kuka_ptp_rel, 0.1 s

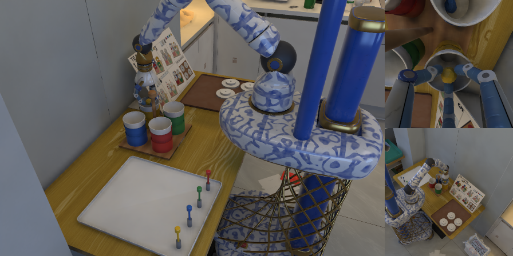R joints 2 46 3 95 -4 38 24, 561 -1 861, 1 -1 -100, 93 -36 1, 25, tips 0 -20 146, 17 10 147, -18 10 147. Torso joints 571. Base. Camera -36 970 1558, 30 -74 -60, -93 -37 -1

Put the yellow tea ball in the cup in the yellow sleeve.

GRIP(26.6)
SET_thumb({thumb_x 0.0, thumb_y -1.7, thumb_z 0.1})
SET_index({index_x 1.2, index_y 0.6, index_z 0.1})
SET_middle({middle_x -1.7, middle_y 0.6, middle_z 0.0})
